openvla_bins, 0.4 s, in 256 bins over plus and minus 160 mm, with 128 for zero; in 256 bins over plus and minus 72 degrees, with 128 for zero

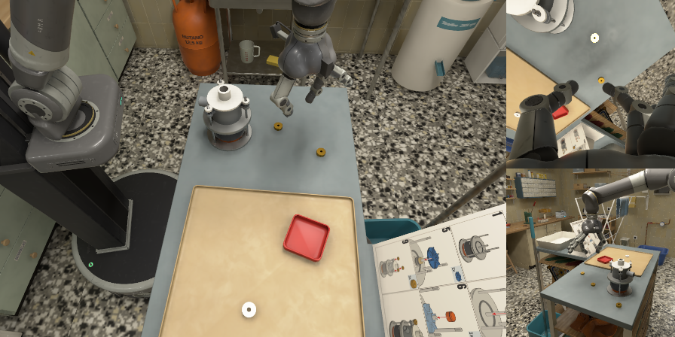R 109 -156 710, 3 53 85, 81 -51 29, 43, tips 0 -34 176, 30 124 157, 0 32 178, -30 124 157. Camera 1563, -2 -53 -85

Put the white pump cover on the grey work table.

47 90 114 128 141 150 73 128 128 128 128 128 128 128 128 128 128 128 128
